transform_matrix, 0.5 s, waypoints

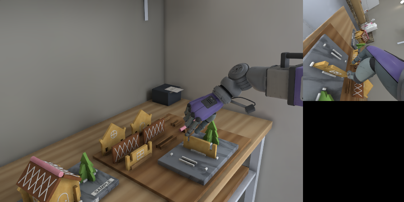R 652 -45 110, 43 -2 -90, 27 96 10, 9, tips 15 28 122, 15 70 123, 6 35 84, -9 31 77, -18 32 68. Base. Camera 297 599 506, 59 -72 -37, -78 -63 -2
matrix: -0.863 0.269 0.428 0.652 0.286 0.958 -0.025 -0.045 -0.416 0.101 -0.904 0.110; gripper: 0.009; thumb: 0.015 0.028 0.122; index: 0.015 0.070 0.123; middle: 0.006 0.035 0.084; ring: -0.009 0.031 0.077; little: -0.018 0.032 0.068
base: 0.000 0.000 0.000

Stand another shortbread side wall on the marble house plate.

matrix: -0.701 0.693 0.169 0.704 0.710 0.699 0.082 0.007 -0.061 0.178 -0.982 0.113; gripper: 0.010; index: 0.015 0.068 0.123; middle: 0.006 0.036 0.087; ring: -0.009 0.031 0.078; little: -0.018 0.033 0.071
